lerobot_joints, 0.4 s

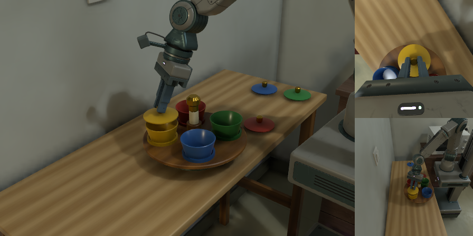R joints -68 24 -34 110 41 36 124, 445 375 146, 16 34 -93, 90 -44 -1, 17. Torso joints 439. Camera -190 932 574, 63 -61 -48, -71 -70 -5
{"j1.pos": -68.1, "j2.pos": 24.0, "j3.pos": -34.1, "j4.pos": 109.8, "j5.pos": 40.7, "j6.pos": 36.4, "j7.pos": 124.3, "grip.pos": 15, "t1.pos": 439.1}

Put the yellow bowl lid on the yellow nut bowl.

{"j1.pos": -67.5, "j2.pos": 25.9, "j3.pos": -33.3, "j4.pos": 111.4, "j5.pos": 44.3, "j6.pos": 33.4, "j7.pos": 120.4, "grip.pos": 0, "t1.pos": 439.8}
